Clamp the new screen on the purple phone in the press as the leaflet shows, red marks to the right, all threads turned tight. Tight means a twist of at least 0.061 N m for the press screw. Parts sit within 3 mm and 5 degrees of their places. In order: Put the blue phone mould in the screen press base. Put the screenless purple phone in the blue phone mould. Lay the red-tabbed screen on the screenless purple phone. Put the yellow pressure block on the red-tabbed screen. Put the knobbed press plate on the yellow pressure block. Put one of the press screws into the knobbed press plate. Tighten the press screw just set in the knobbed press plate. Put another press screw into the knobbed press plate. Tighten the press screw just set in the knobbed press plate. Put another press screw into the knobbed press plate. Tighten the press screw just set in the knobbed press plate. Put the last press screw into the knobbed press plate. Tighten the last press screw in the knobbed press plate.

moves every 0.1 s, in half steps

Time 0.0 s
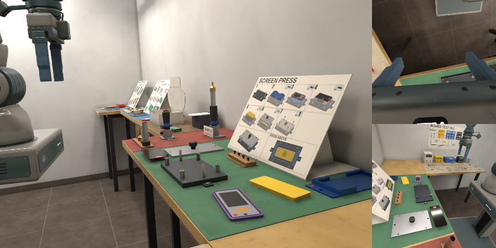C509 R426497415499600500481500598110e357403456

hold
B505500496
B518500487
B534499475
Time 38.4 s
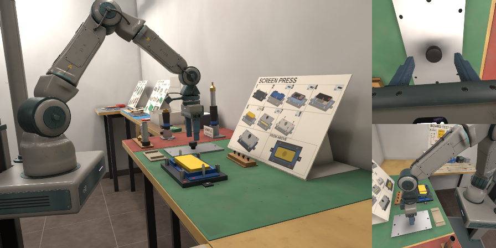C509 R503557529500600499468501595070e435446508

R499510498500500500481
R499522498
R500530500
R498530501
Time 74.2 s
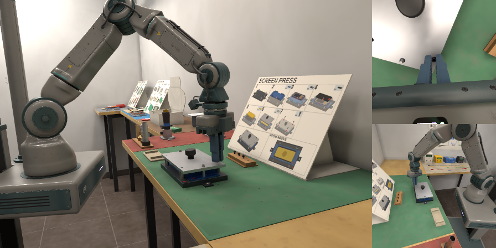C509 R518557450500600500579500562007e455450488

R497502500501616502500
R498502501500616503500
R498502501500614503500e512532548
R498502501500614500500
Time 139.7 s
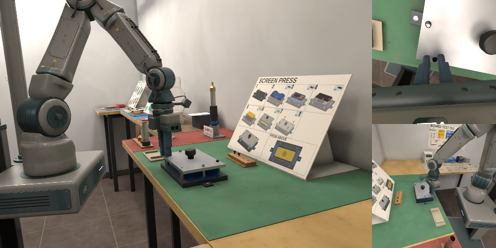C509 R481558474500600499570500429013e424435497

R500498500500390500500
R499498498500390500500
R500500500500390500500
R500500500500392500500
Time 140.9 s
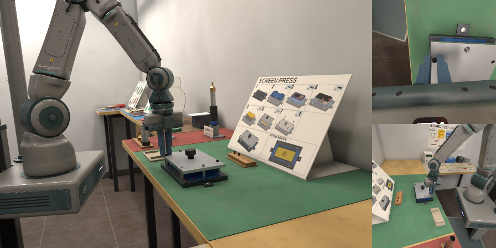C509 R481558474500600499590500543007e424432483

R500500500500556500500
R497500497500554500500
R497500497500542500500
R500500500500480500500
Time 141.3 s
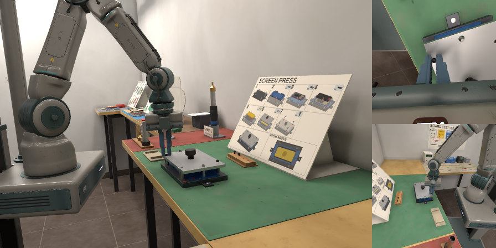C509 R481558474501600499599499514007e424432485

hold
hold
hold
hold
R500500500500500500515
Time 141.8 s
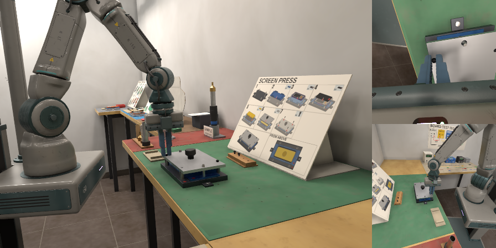C509 R481558474501600499596500527007e424432484

hold
hold
hold
R500492500
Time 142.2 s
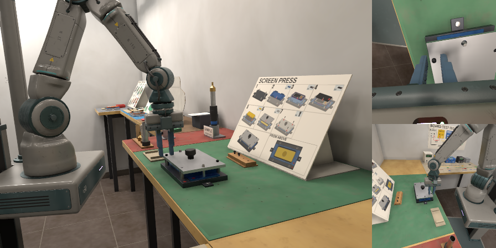C509 R481557474501600499596500527022e424432484

R500480500
R510470502500494500500
R531466508500484500500
R549472511500474500500
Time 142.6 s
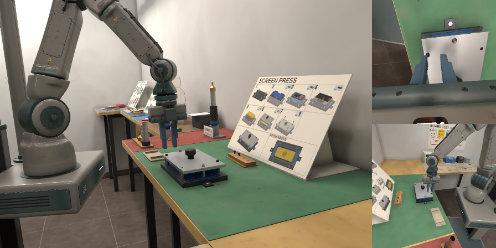C509 R485551475501600500594499535022e422431483

R556484513498464501500
R557494514498458501500
R557498517500458500500
R557500514500458500500
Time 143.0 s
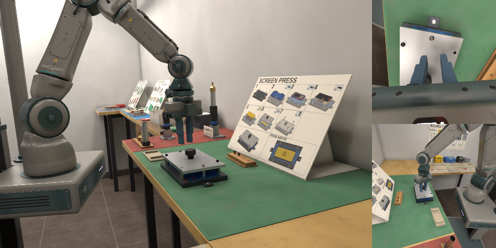C509 R498550478500600499579501562022e429434486

R557500514500456500500
R557500514500456500500
R557500514502458499500
R557500514502458499500
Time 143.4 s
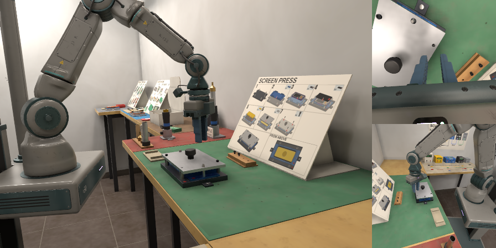C509 R509550481500600499558501582022e438438487

R557500514500458500500
R557500514500458500500
R557500514500458500500
R557502514500456500500
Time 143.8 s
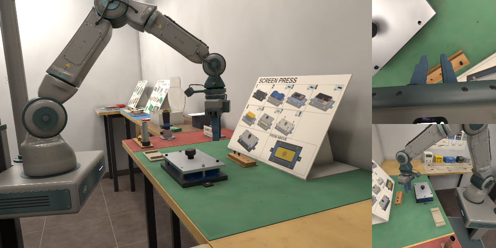C509 R523550484499600499525501597022e447444488

R557504514500456500500
R557508514500458500500
R554514514500458500500
R547526512502462499500
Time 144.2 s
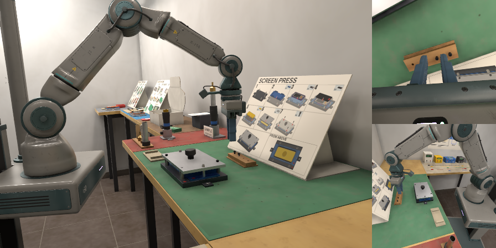C509 R535552487499600499492501600022e457451487

R536540508502470499500e536536506
R524542506499480498500
R511532504
R502516499
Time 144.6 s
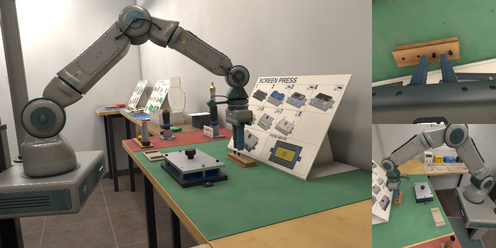C509 R539560488499600499480501598022e463457488

R499506498
hold
hold
hold
R500508500
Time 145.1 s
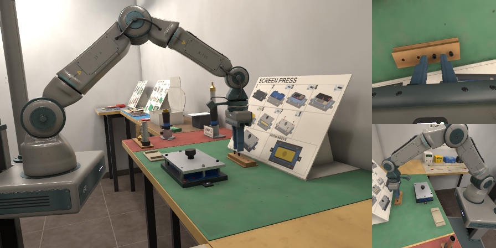C509 R539560488500600499480501598022e463458488

R500518500503500500500
R500520500
R500514500
R500508503
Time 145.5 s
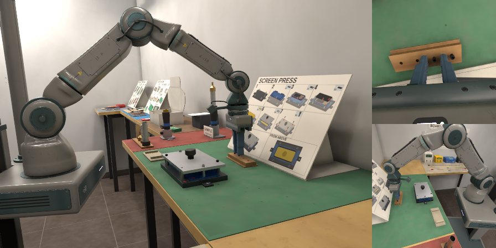C509 R539564488499600500480500598022e464459488

hold
hold
hold
R500500500500500500478
hold
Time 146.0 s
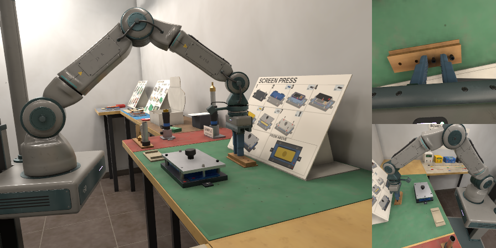C509 R539564489500600500480500598009e465459488

hold
hold
R502492499
R502480499
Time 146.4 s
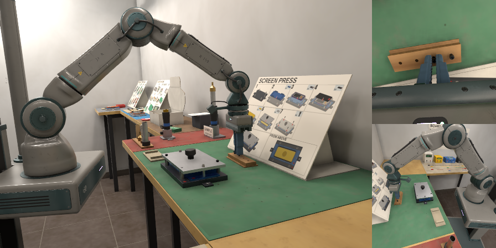C509 R540563489500600500480500598007e465459488

R499464498500484500500
R494450500500454500500
R490444498500428500500
R483448496499412498500
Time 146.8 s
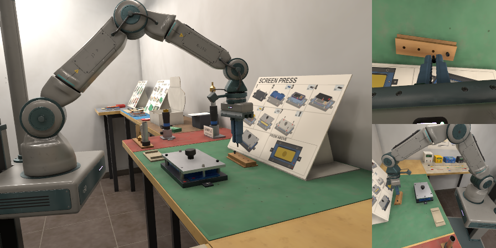C509 R538553488500600500444500583007e461454484

R472456495499406498500
R464464494500404500500
R458474491498404501500
R454484490498404501500
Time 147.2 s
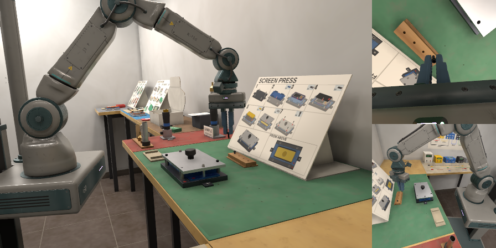C509 R530546487500600499403500525007e454446477

R451492492500404500500
R450496491500404500500
R450498491500404500500
R450500491498404501500e467478481
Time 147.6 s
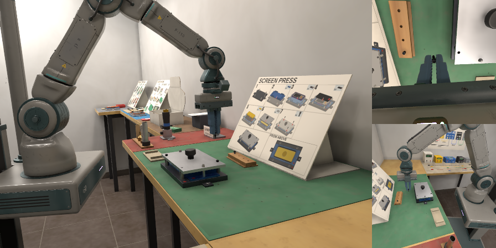C509 R519545485500600499411500454007e446440470

R450504491498404501500
R449510493500404500500
R454518492501412502500
R461528491500424500500
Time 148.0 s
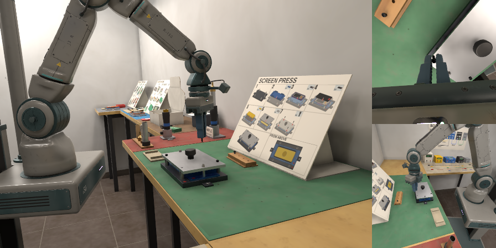C509 R509548484500600499461499408007e441437466

R473530497500446500500
R487524498500474500500
R496516498
R500508500
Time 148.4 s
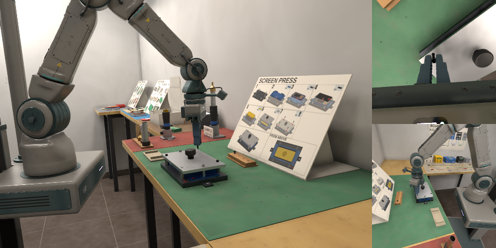C509 R506553483500600499478499402007e441437464

hold
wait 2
R500502500
R499506498
R500510497
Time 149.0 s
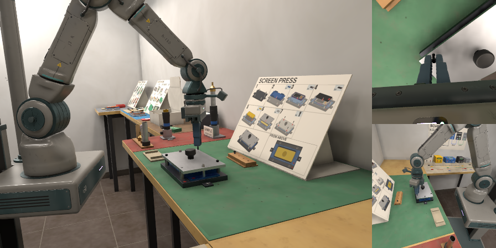C509 R506553483500600499478500403007e442437464

R502510499
R500510500
R500510500
R500510500
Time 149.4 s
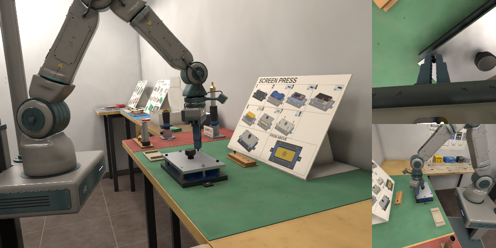C509 R506556483500600499478499403007e443438464

R500512500
R500508500
hold
hold
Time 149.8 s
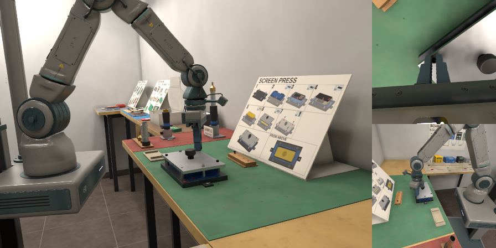C509 R506557483500600499478500403007e444439464

R499500498501534502500
R499500498501570502500
R499500498498596501500
R499502498498610501500
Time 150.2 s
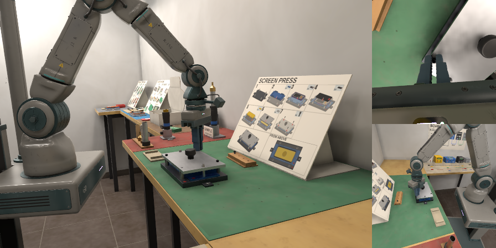C509 R506557483500600500437500422007e444438467

R499502498500614500500
R499502498500616500500e493500535
R500502500498616501500
R500502500498616501500
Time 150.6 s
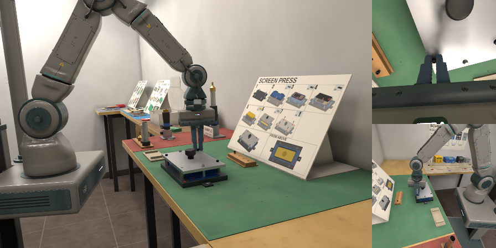C509 R506557483500600500400500498007e442438474

R500502500500616500500
R500502500500616500500
R502502499500616500500
R502502499500616500500
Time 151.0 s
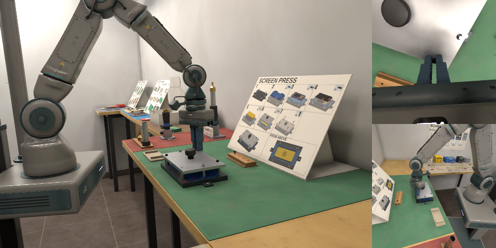C509 R506557483500600500427500568007e441439480

R502502499500616500500
R502502499500616500500e497506537
R502502499500616500500
R502502499500616500500
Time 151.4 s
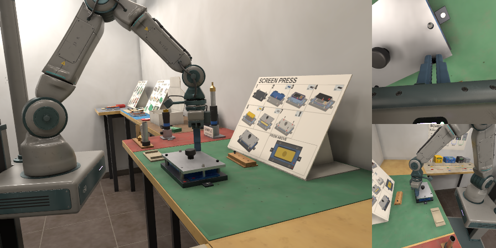C509 R506557483500600500516500599007e440439487

R500502497500616500500
R500502497500616500500
R500502497500616500500
R500502497498616501500e497516545
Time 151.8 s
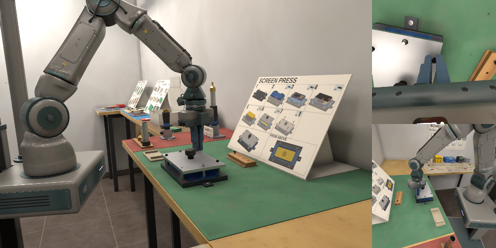C509 R506557483500600500586500550007e440441494

R500502497498616501500
R499502496500616500500
R499502496500616500500
R499502496498614501500
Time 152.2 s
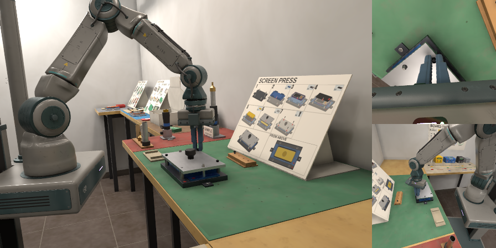C509 R506557483500600501594500466007e439445503

R499502496498602501500e498526549
R499502496498582501500
R499502496498548501500
hold
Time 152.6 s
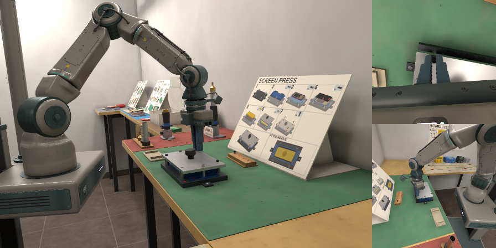C509 R506557483500600500558500419007e438449511

hold
hold
R500500500500500500500
hold
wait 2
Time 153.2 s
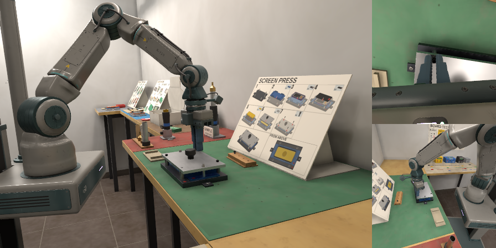C509 R506557483500600500557500418007e438449511

R499502498498464501510
R497502497498428501507
R499502496500404500500
R499500498500392500500
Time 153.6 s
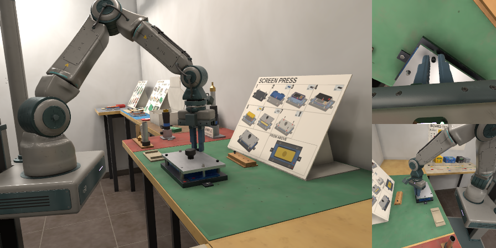C509 R506558483500600499592500461014e439446505

R500500500500386500500
R500498500500384500500
R500498500500384500500
R500498500500384500500
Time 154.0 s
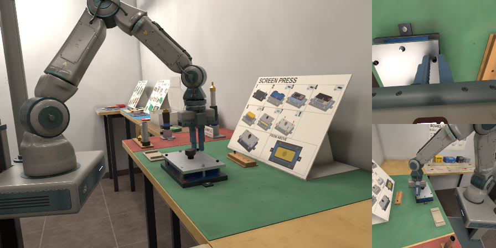C509 R506558483500600499589501546014e440442496

R500500500500384500500e504490468
R500500500500384500500
R500500500500384500500
R500498500501384502500
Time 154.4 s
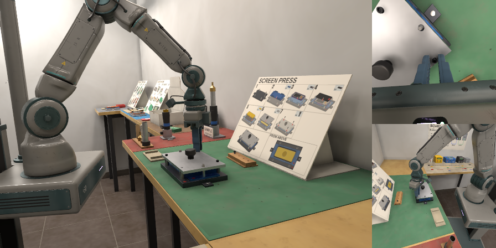C509 R506558483500600499521501598014e440440488

R500498500500384500500
R500500500500384500500
R500500500500386500500
R502498499500386500500
